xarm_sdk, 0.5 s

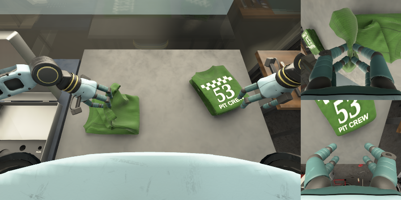R 332 -364 200, 0 1 -100, 0 -100 -1, 64, tips 18 -40 131, 19 39 131, -19 39 131, -19 -40 131. L 350 166 156, 0 -51 -86, -1 86 -51, 2, tips 19 10 128, 19 -9 129, -19 -10 130, -19 7 128. Base. Head 0 64. Camera 114 0 659, 43 0 -90, 0 -100 0
right.set_servo_cartesian([331.6, -363.8, 199.9, -179.6, 0.0, 0.1])
right.set_gripper_position(484)
right.move_thumb(18.1, -40.3, 131.3)
right.move_index(18.6, 39.5, 131.2)
right.move_middle(-18.6, 39.5, 131.0)
right.move_ring(-18.6, -39.5, 131.1)
left.set_servo_cartesian([350.5, 166.2, 156.5, -149.3, -0.3, -179.7])
left.set_gripper_position(19)
left.move_thumb(18.6, 9.7, 128.2)
left.move_index(18.6, -9.0, 129.4)
left.move_middle(-18.6, -10.3, 130.1)
left.move_ring(-18.6, 7.5, 128.3)
base.move(0.0, 0.0, 0.0)
head.move(0.0, 64.2)

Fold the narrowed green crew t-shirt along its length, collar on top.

right.set_servo_cartesian([331.5, -363.7, 199.9, -179.6, 0.0, 0.1])
right.set_gripper_position(486)
right.move_thumb(18.2, -40.4, 131.3)
right.move_index(18.6, 40.3, 131.2)
right.move_middle(-18.6, 40.3, 130.9)
right.move_ring(-18.6, -40.3, 131.1)
left.set_servo_cartesian([350.5, 198.4, 125.7, -143.8, -0.4, -179.7])
left.set_gripper_position(0)
left.move_thumb(18.5, -15.2, 112.9)
left.move_index(18.6, 28.3, 99.3)
left.move_middle(-18.6, 29.6, 98.3)
left.move_ring(-18.6, -28.7, 99.1)
base.move(0.0, 0.1, 0.0)
